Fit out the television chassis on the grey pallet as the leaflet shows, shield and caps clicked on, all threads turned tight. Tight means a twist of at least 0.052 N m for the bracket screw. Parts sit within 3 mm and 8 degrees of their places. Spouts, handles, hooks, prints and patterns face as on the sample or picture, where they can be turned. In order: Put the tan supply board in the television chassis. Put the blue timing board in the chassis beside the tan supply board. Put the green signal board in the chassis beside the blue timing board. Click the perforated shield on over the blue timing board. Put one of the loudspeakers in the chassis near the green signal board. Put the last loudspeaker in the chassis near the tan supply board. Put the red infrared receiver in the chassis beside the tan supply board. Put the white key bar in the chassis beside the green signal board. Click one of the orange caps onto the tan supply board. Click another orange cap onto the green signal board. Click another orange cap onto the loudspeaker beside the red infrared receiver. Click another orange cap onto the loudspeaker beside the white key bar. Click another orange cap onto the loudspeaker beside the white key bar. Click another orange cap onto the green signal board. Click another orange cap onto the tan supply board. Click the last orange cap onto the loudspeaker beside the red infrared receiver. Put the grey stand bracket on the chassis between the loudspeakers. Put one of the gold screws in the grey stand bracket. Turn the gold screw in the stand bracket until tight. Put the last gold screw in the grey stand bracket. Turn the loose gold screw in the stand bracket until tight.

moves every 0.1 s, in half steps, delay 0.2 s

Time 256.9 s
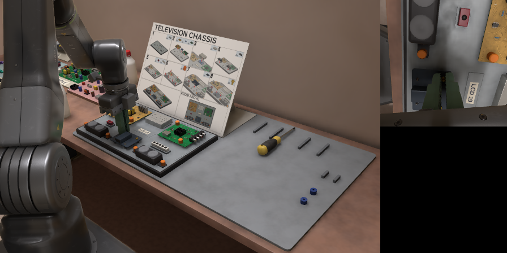C530 R440657511500600499553501585006e423523461

R501500498500550500500
R501502498500592500500
R501504498500612500500
R501504498500616500500
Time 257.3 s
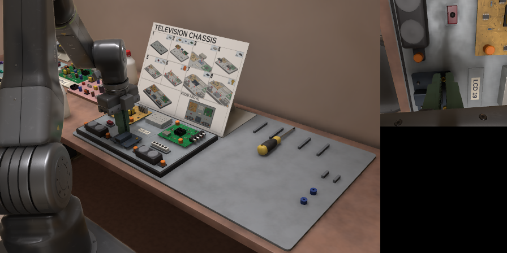C530 R440657511500600499573501568006e423523461

R501504498501616498500
R501504498501616498500
R501504498500616500500
R501504498500616500500
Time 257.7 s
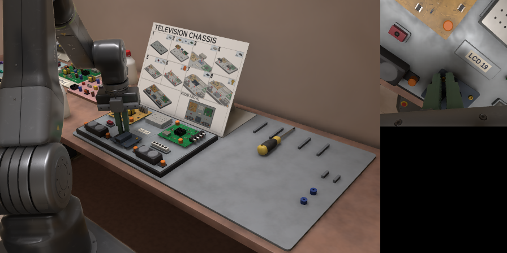C530 R440657511500600500599500488006e423523461

R501504498500618500500
R501504498500616500500
R501502498500616500500
R501502498500616500500
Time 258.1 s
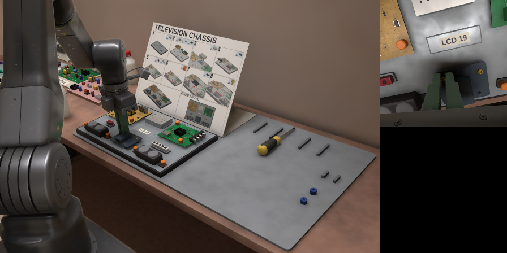C530 R440657511500600500553500415006e423523461

R501502498500616500500
R501502498500618500500
R501502498501618498500
R501502498501616498500
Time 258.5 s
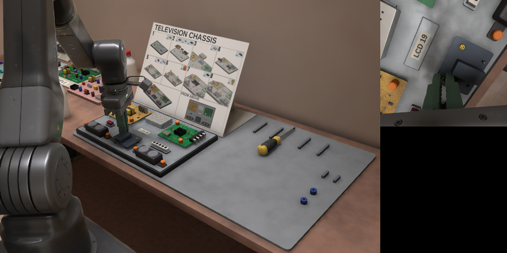C530 R440657511500600500469500405006e423523461

R501502498500616500500
R501502498500608500510
R501502498500568500505
hold
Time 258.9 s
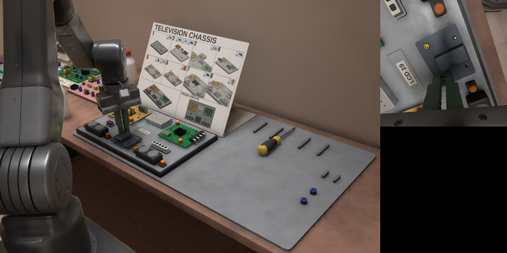C530 R440657511500600500407500464006e423523461

hold
hold
R501502498500500500500
R501498498500492500500
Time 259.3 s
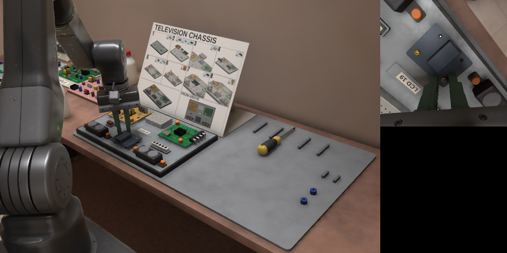C530 R440657511500600500402500483011e423523461

R501484498500450500500
R501468498500408500500
R499474497502388501500
R499490496500384500500
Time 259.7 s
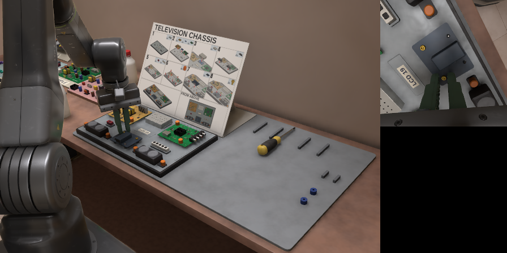C530 R440655511500600500409500458011e423522460

R501498498500384500500
R501498498500384500500
R501498498500384500500
R501498498500386500500
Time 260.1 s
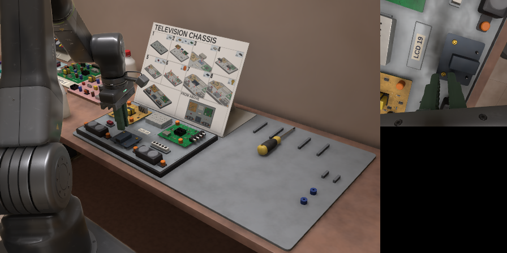C530 R440653511500600500475500403011e422520458

R501500498500386500500
R501500498500384500500
R501498498500384500500
R501498498500384500500
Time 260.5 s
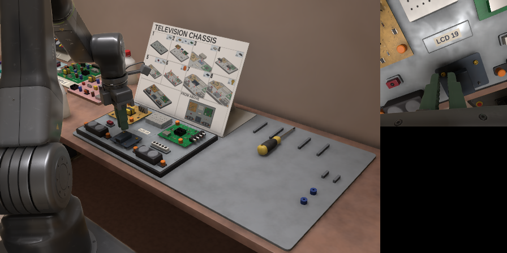C530 R440653511500600500558500419011e422520458

R501498498500384500500
R501500498500384500500
R501508498500384500500
R501516498500384500500
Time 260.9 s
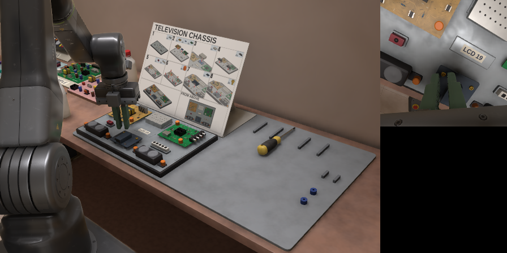C530 R440653511500600500599500483011e422520458

R501518498500386500500
R499514497500394500500
R499506497500434500500
R501500498500476500500
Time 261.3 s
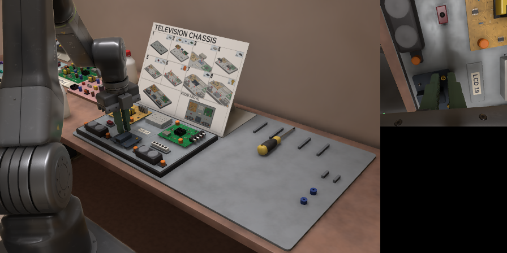C530 R440656511500600500569500573011e423522460

hold
hold
R501498498500502500489
hold
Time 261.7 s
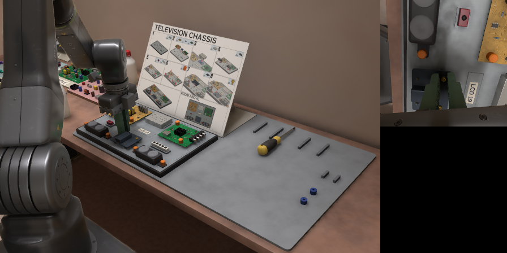C530 R440657511500600500553500585011e423523461

hold
hold
R501500498500508500500
R501502498500548500500
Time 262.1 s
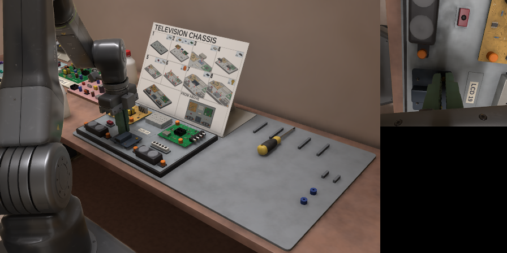C530 R440657511500600499553500585006e423523461

R501504498500592500500
R501504498500612500500
R501504498501616498500
R501504498501616498500
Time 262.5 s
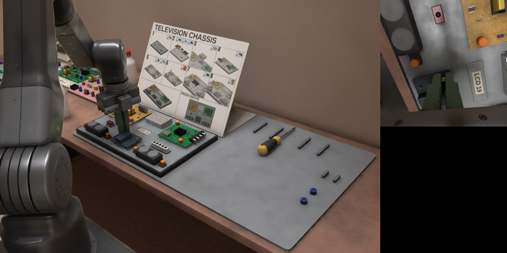C530 R440657511500600499586501551005e423523461

R501504498500616500500
R501504498500618500500
R501504498500618500500
R501504498500618500500
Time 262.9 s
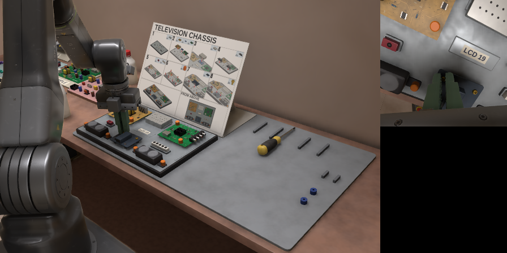C530 R440657511500600500594500467005e423523461

R501504498502618501500
R501504498500616500500
R501504498500616500500
R501504498500618500500
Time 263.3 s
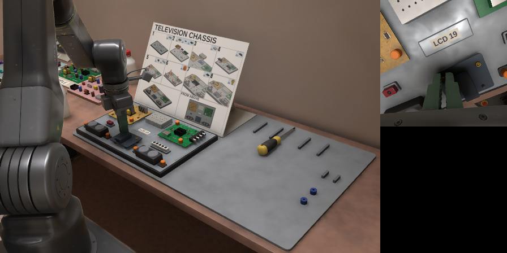C530 R440657511500600500544500410005e423523461

R501504498500618500500
R501504498501618498500
R501504498501616498500
R501504498500616500500
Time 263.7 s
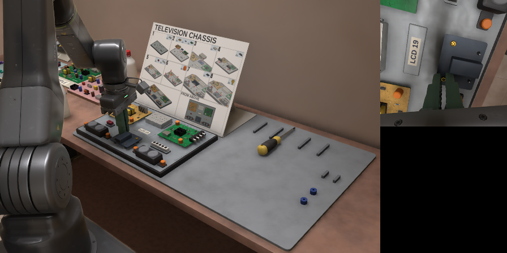C530 R440657511500600500448500414005e423523461

R501504498500608500510
R501504498500568500506
R501504498500524500500
hold
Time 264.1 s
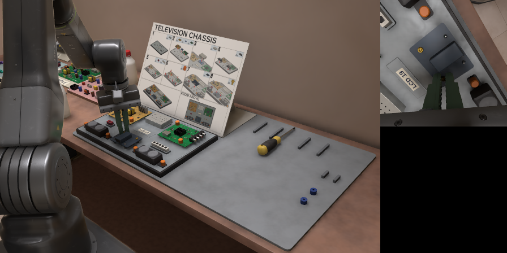C530 R440657511500600500403500478005e423523461

hold
hold
R501498498500492500500
R501482498500452500500
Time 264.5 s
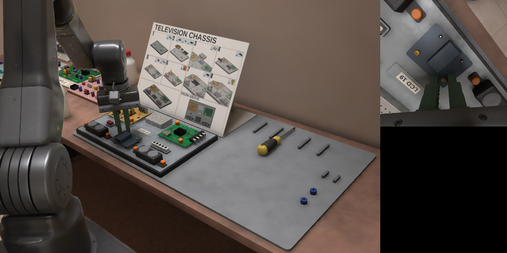C530 R440657511500600500402500482012e423523461

R501468498500410500500
R501474498502392501500
R499490497500388500500
R501498498500386500500
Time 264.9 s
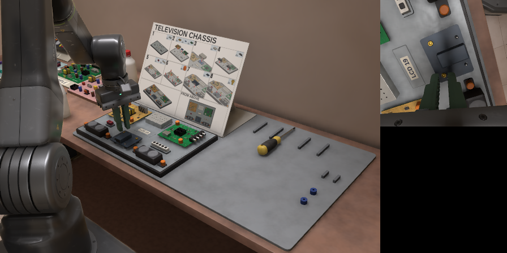C530 R440653511500600500420500440011e423521459

R501500498500386500500
R501500498500386500500
R499498497500386500500
R501498498500386500500
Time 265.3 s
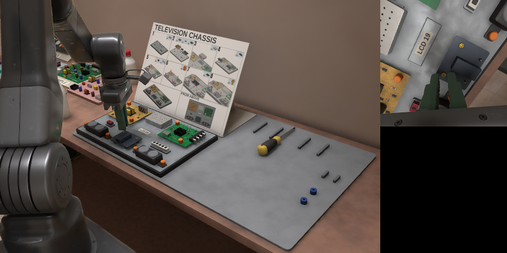C530 R440653511500600500494500400011e422520458

R501498496500386500500
R501498498500388500500
R501498498500388500500
R501500498500386500500
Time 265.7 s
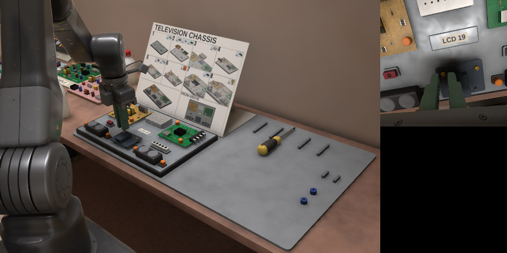C530 R440653511500600500564500424011e422520458

R501502498500394500500
R501508498500434500500
R501516498
R501518498
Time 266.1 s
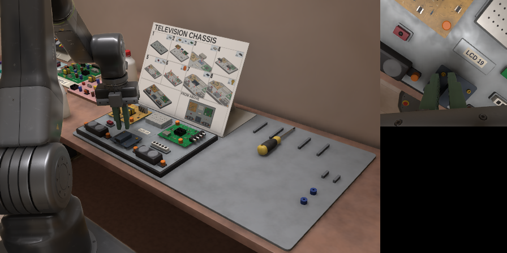C530 R440653511500600500600500503011e422520458

R501514498500500500500
hold
hold
hold
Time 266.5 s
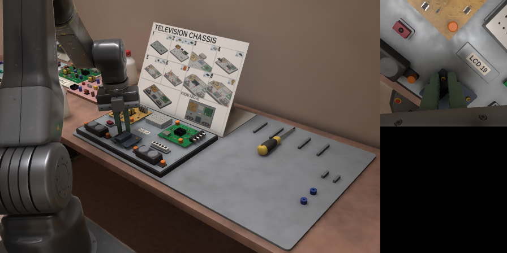C530 R440657511500600500600500507011e423522460

R499498497500500500488
hold
hold
hold
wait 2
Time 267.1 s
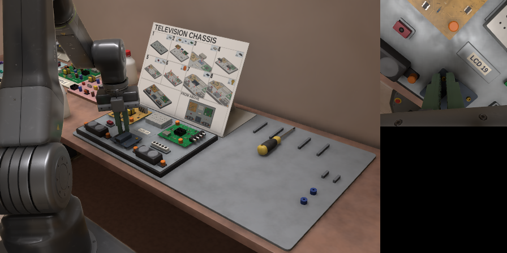C530 R440657511500600500600500507006e422522461

R501500498500526500500
R501502498500572500500
R501504498500602500500
R501504498502612501500
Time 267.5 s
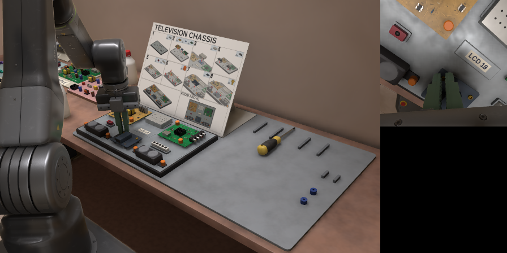C530 R440657511500600500600500492005e422523461

R501504498502614501500
R501504498500612500500
R501504498500612500500
R501504498500614500500
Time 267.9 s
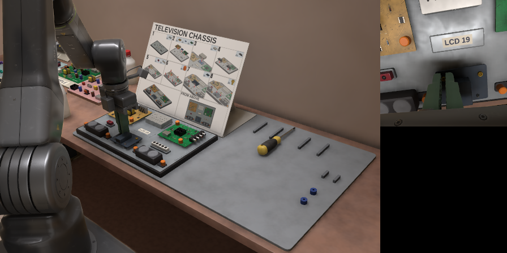C530 R440657511500600500560500420005e423522461

R501504498500614500500
R501504498500614500500
R501504498502590501500
R501504498502544501500
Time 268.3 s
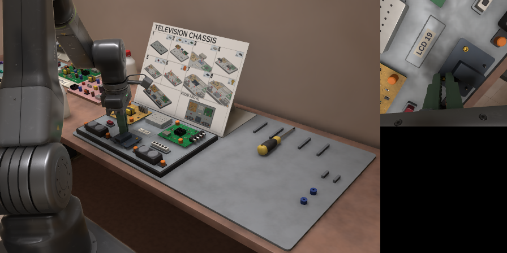C530 R440657511500600500480500402006e422523461

hold
hold
R501498498
hold
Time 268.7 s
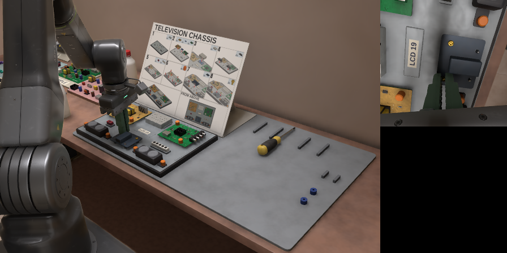C530 R440657511500600500452500412005e423522461

hold
hold
R501498498500500500510
R501498498500500500507
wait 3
R501488498
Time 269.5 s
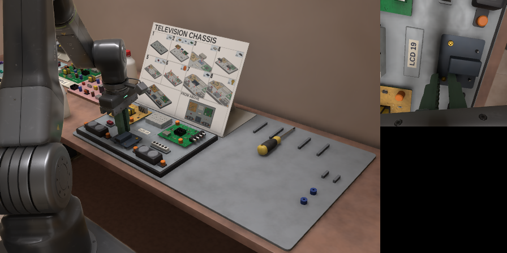C530 R440657511500600500452500412012e423522461

R499472497
R499444497
R501420496500500500540
R501404496500500500540
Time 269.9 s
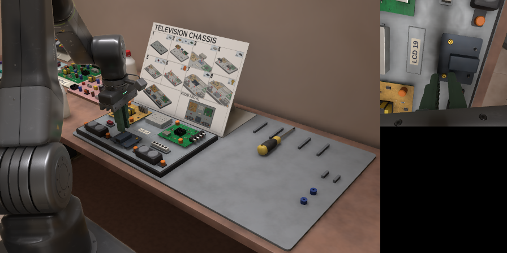C530 R440653511500600500452500412012e423521459

R501398498500500500540
R499402497500500500540
R499410497500500500540
R500428500500500500540
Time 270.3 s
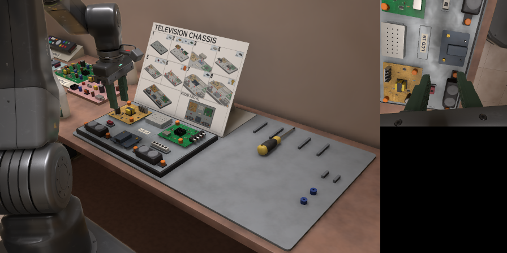C530 R440632511500600500452500412048e422513445

R501452498500500500540
R501476498500500500540
R501490498500500500540
R501498498500500500520
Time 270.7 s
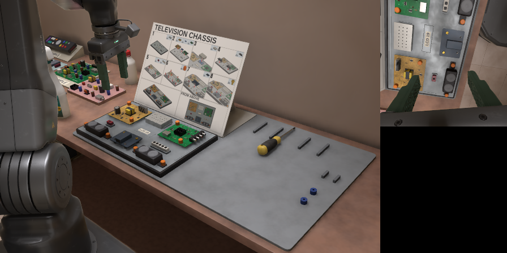C530 R440618511500600501452500412080e422508436

hold
hold
hold
hold
hold
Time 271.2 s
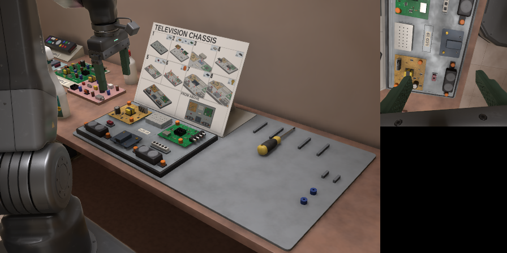C530 R440618511500600500452500412100e422508435

hold
hold
hold
hold
